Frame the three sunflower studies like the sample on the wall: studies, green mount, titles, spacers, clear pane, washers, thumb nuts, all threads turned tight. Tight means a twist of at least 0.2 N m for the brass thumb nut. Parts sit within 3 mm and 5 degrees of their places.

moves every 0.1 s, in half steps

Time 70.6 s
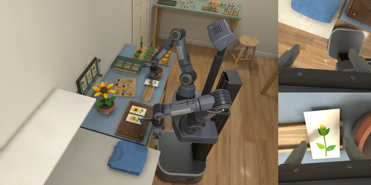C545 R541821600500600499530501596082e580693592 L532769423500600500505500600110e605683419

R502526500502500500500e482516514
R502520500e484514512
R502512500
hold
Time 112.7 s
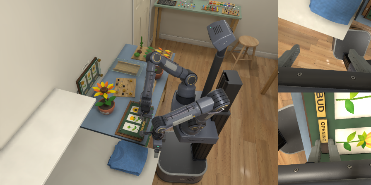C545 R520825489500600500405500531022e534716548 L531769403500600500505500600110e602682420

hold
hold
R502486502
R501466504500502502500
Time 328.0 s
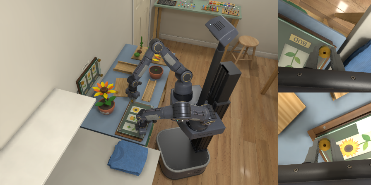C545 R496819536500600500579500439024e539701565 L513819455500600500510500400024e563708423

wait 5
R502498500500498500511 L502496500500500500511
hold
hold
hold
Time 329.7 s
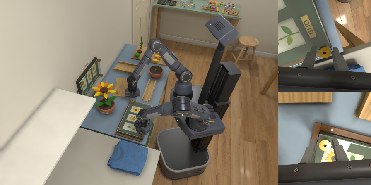C545 R496819537500600500599500514035e538703571 L513819455499600500578501437035e563704430

R502500500500392500500 L502498500500392500500
R502498500500392500500 L500498500500392500500
R502498500500392500500 L502498500500392500500
R502498498500390500500e490522531 L502500500500392500500
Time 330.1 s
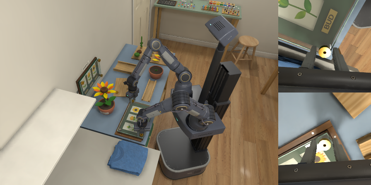C545 R496819537500600500561500580035e536707577 L513819455500600500599500510035e562702437

R502500500500392500500 L502500500500392500500
R502500500500390500500 L502498500500390500500e496490546
R502498500500392500500 L502498500500392502500
R502498500500390500500 L502498500500390502500
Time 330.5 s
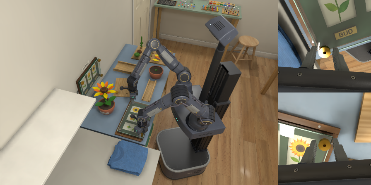C545 R496819537500600500486500599035e535711583 L513819455500600500563500578035e562699446

R502498500500392500500e493524525 L502500500500392500500
R502500498500392500500 L502500500502392500500
R502500500500392500500 L502498500502392500500
R502498498500390500500 L502498500500392500500
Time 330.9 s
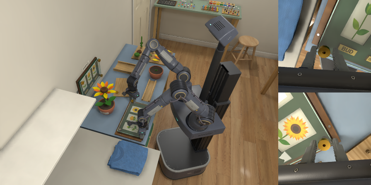C545 R496819537500600500421500561035e534715588 L513819455500600500489500599035e562699455

R502498498500392500500e493524523 L502498500500392500500
R502498500500392500500 L502500500500392500500
R502498500500392500500 L502500498500394500500
R502500498500390500500 L502500500500392500500
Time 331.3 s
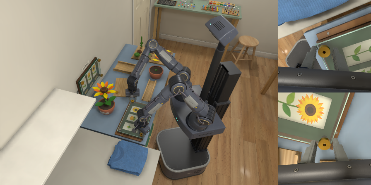C545 R496819537500600500401500486035e533719592 L513819455500600500422500563035e561699464

R502500500500394500500e496526520 L502498500500394500500
R502498500500392500500 L502498500500392500500
R502498500500390500500 L502498500500392502500
R500498498500392500500e494524515 L502498498500394502500
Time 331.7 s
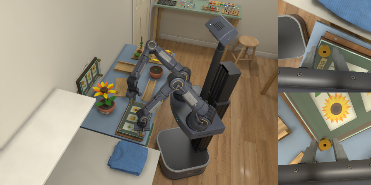C545 R496819537500600500431501427035e532724596 L513819455500600500400500500035e561701474

R502498498500390500500 L504500499500390500500e495520554
R502500498498390500500 L502500500500390500500
R502500500498416500500 L500500500500416500500
R502498498500456500500 L502498498500456500500
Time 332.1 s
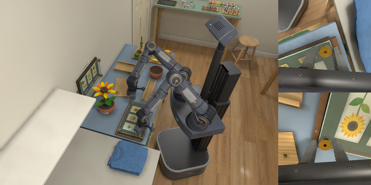C545 R496819537500600500502500400035e531729599 L513819455500600500429500430035e561705484

hold
hold
R502498500500500502500
hold
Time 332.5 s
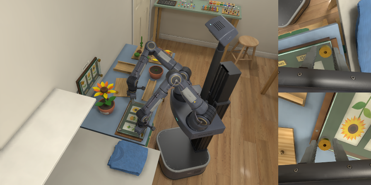C545 R496819537500600500513500401035e531728599 L513819455500600500437500423035e561705484

hold
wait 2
L500500498
hold
L502500498
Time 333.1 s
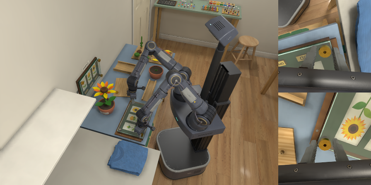C545 R496819537500600500513500401035e532728599 L513819455500600500436500423035e560705484

hold
hold
R502498498500500500465 L502498498500500502465
hold
hold
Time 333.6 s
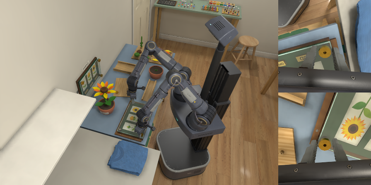C545 R496819537500600500513500401027e532728599 L513819455500600500436499423035e561705484

hold
hold
L502500500
R500500500500508500500 L502500500500506500500
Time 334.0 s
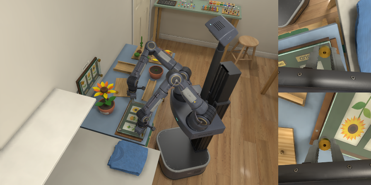C545 R496819537500600500513500401024e532728599 L513819455499600499436499423024e561705484

R500500500500544500500 L502500500500544500500
R500500500500582500500e499490492 L502500500500584498500
R500500500500604500500 L502500500500604498500
R502500500500612500500 L502500500500610500500
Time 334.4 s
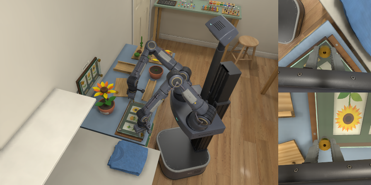C545 R496819537500600500465500406024e532726597 L513819455500600499407499462024e561702478

R502500500500612500500e502482484 L502500500502608500500
R502498500500610500500 L502500500502608498500
R502498500500610500500 L502500500500610498500
R502498500500608500500 L502500500500608500500
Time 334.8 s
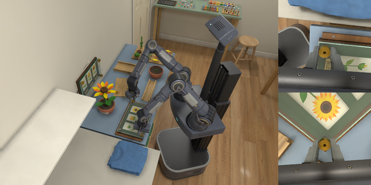C545 R496819537500600500409500459024e533721594 L513819455500600500408500539024e561700468

R502498500500608500500e502484482 L502498500500608500500
R502498500500610500500 L502498498500610500500
R502498500500610500500 L502498498500608500500
R502498500500608500500 L502498500500606500500
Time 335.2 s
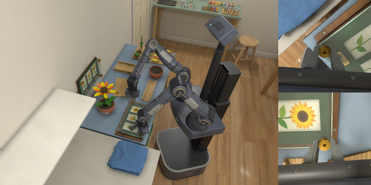C545 R496819537500600500407500536024e534716590 L513819455499600500462500593024e562699458

R502498500500610500500e502484480 L502498500500608500500
R502498500500608500500 L500498500500608498500
R502498500500608500500 L500498500500608500500e497506463
R502498500500608500500 L500498498500608500500
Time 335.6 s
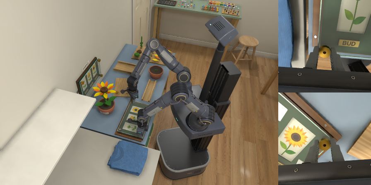C545 R496819537500600500460500591024e535712585 L513819455500600500539500592024e562699449

R502498500500608500500 L502498498500608500500
R502498500500608500500e503486476 L502498498500608500500
R502498500500610500500 L502498498500608500500
R502498500500608500500 L502498498500606500500
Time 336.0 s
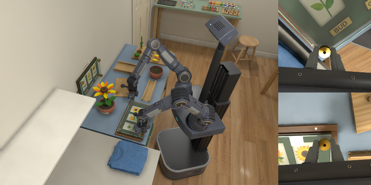C545 R496819537500600500536500593024e536708580 L513819455500600500593500537024e562701441

R502498500500608500500 L502498498500608500500
R502498500500608500500e503488474 L502498498500608500500
R502498500500610500500 L502498498500610500500
R502498500500610500500 L502498498500610500500
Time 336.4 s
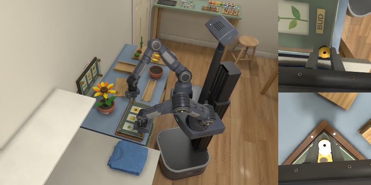C545 R496819537500600500591500540024e537705574 L513819455500600500592500461024e562704432

R502498500500608500500 L502498498500608500500
R502498500500610500500 L502498498498610500500
R500498500500608500500e504490470 L502498498498608500500
R500498500500600500500 L502498498500600500500
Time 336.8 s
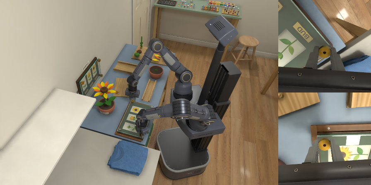C545 R496819537500600500594500465024e538702567 L513819455500600500538500408024e563707425

R500498500500566500500 L502498498500566500500
R502498502500526500500 L502498500500526500500
R502498502 L502498500
hold
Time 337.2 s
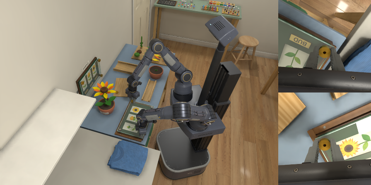C545 R496819536500600500579500439024e539701565 L513819455500600500509500400024e563709423

R502498502500500500511 L502498500500500500511
hold
hold
hold
hold
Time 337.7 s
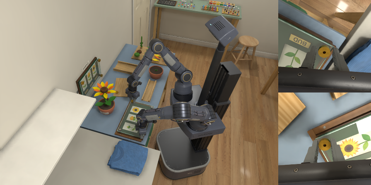C545 R496819537500600500579500438034e539701565 L513819455500600500509500400035e563709423

hold
R502498498500492500500 L502498500500492500500
R502498498500456500500 L502498500500456500500
R502498500500416500500 L502498500500416500500
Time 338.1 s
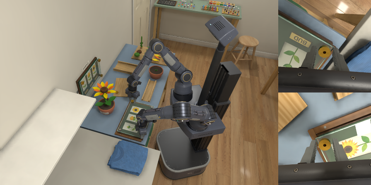C545 R496819537500600500582500443035e539701565 L513819455500600500514500401035e563708424

R502498502500394500500 L502500500500396500500
R502498500500392500500 L502500502500392500500
R502500500500392500500 L502498500500392500500
R502500500500392500500 L500498500500392502500e499482542
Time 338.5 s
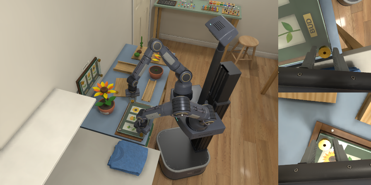C545 R496819537500600500597500523035e537703571 L513819455500600500584500445035e562705430

R502498500500392500500 L502498500500392502500
R502498500500392500500e492520533 L502498500500392500500
R502498500500392500500 L502498500500392500500
R502500500500392500500 L502498500500392500500
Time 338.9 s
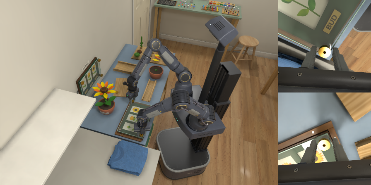C545 R496819537500600500553500585035e536707578 L513819455500600500598500520035e562701439

R502500498500392500500 L502498500500392500500
R502500498500392500500e490522529 L502500500500392500500
R502498500500392500500 L502500500500394500500
R502498502500392500500 L502498500500392500500
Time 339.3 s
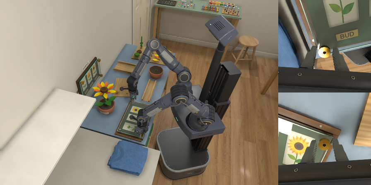C545 R496819537500600500476500597035e535711584 L513819455500600500555500584035e562699447

R502498498500394500500 L502498500500394500500
R502500498500392500500 L502498500500392500500
R500498500500390500500e493526525 L502500500500390502500
R502498500500390500500 L502500500500390502500
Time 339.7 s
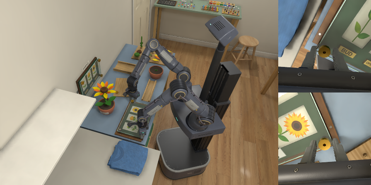C545 R496819537500600500415500552035e534715588 L513819455500600500479500598035e562699456

R502498500500392500500 L502498500502394500500
R502500498500390500500 L502498498502392500500
R502498498500392500500e493526521 L502500498500392500500
R502500500500390500500 L502500500500390500500
